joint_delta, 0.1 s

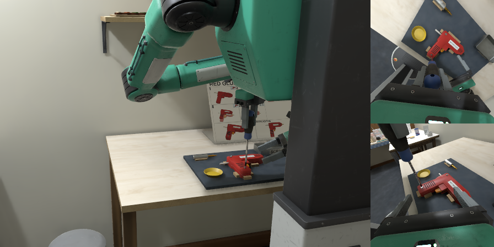R joints -13 -9 18 105 58 -89 89, 411 -142 84, 30 83 -47, 94 -34 0, 110. L joints 54 10 -83 109 54 -100 121, 394 -67 210, 2 -1 -100, 47 -88 2, 33. Torso joints 817. Base. Camera -686 461 562, 92 -26 -29, -27 -96 1

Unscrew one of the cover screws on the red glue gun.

L544503460499537537254468 B500500500
